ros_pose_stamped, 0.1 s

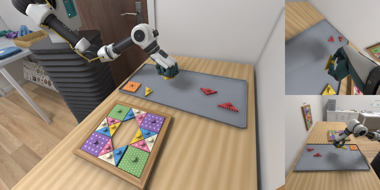R 623 -254 72, 0 0 -100, 96 -29 0, 3, tips 18 33 106, 18 59 108, 6 43 69, -10 40 62, -22 39 56. Base. Camera 639 -799 440, -20 73 -65, 98 17 -11
pose: {position: {x: 0.6230, y: -0.2544, z: 0.0721}, orientation: {x: 0.803, y: 0.596, z: -0.002, w: 0.000}}
gripper: {position: 0.0029}
thumb: {thumb_x: 0.0177, thumb_y: 0.0331, thumb_z: 0.1057}
index: {index_x: 0.0183, index_y: 0.0588, index_z: 0.1079}
middle: {middle_x: 0.0062, middle_y: 0.0433, middle_z: 0.0692}
ring: {ring_x: -0.0098, ring_y: 0.0404, ring_z: 0.0619}
little: {little_x: -0.0215, little_y: 0.0394, little_z: 0.0561}
base: {forward: 0.0000, left: 0.0000, turn_left: 0.000}

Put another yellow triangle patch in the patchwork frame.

pose: {position: {x: 0.5996, y: -0.3057, z: 0.0721}, orientation: {x: 0.802, y: 0.597, z: 0.001, w: 0.000}}
gripper: {position: 0.0011}
thumb: {thumb_x: 0.0176, thumb_y: 0.0338, thumb_z: 0.1052}
index: {index_x: 0.0187, index_y: 0.0566, index_z: 0.1070}
middle: {middle_x: 0.0061, middle_y: 0.0433, middle_z: 0.0691}
ring: {ring_x: -0.0099, ring_y: 0.0406, ring_z: 0.0625}
little: {little_x: -0.0211, little_y: 0.0393, little_z: 0.0566}
base: {forward: -0.0002, left: 0.0001, turn_left: 0.000}
